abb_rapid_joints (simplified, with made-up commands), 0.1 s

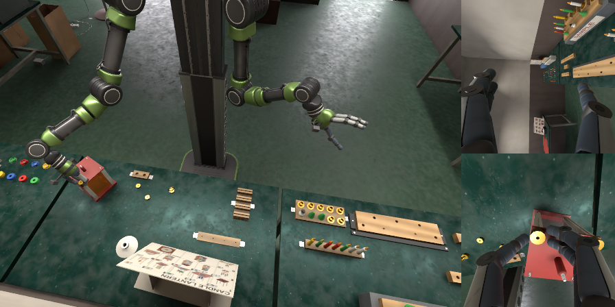R joints 33 27 55 36 -98 65, 544 -451 186, 0 -2 -100, -16 -99 1, 28, tips 0 -23 145, 12 22 147, -12 22 147. L joints 60 -5 132 0 -85 0, 340 663 512, 49 86 -14, -8 -12 -99, 126, tips 0 75 145, 12 -74 147, -12 -74 147. Torso joints 832. Base. Camera 966 296 1176, -58 -7 -81, -16 99 3
T_ROB_R: MoveAbsJ [33.3,27.2,54.6,35.7,-98.1,65.5], v10, fine, tool0;
T_ROB_R: g_MoveTo 27.8;
T_ROB_R: Set_thumb [0.0,-23.0,145.3];
T_ROB_R: Set_index [11.5,21.8,146.6];
T_ROB_R: Set_middle [-11.5,21.9,146.6];
T_ROB_L: MoveAbsJ [59.6,-4.9,132.1,-0.5,-85.3,0.3], v10, fine, tool0;
T_ROB_L: g_MoveTo 126.1;
T_ROB_L: Set_thumb [0.0,75.2,145.4];
T_ROB_L: Set_index [11.5,-74.1,146.5];
T_ROB_L: Set_middle [-11.5,-74.1,146.5];
Set_torso [832.0];
Set_base [0.0,0.0,0.0];

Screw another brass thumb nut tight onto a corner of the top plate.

T_ROB_R: MoveAbsJ [30.3,36.3,39.4,20.8,-110.0,32.9], v800, fine, tool0;
T_ROB_R: g_MoveTo 28.6;
T_ROB_R: Set_thumb [0.0,-23.2,145.2];
T_ROB_R: Set_index [11.5,22.1,146.6];
